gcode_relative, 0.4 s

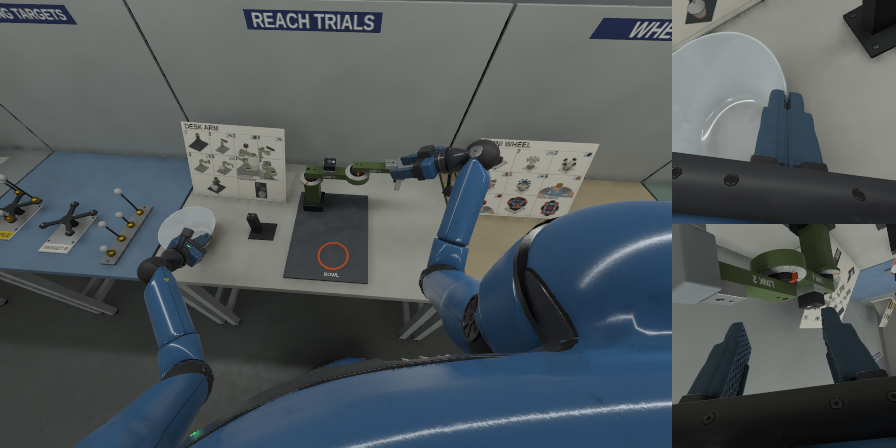R 574 -402 302, 67 47 -58, -57 82 0, 62. L 684 252 79, 73 -39 -57, -67 -56 -48, 3. Base. Camera 98 -25 811, 55 -19 -81, -33 -94 0

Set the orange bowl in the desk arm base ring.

T2 G91 G1 X-39.3 Y-28.3 Z35.8 A-0.3 B0.0 C-3.4 S0.0
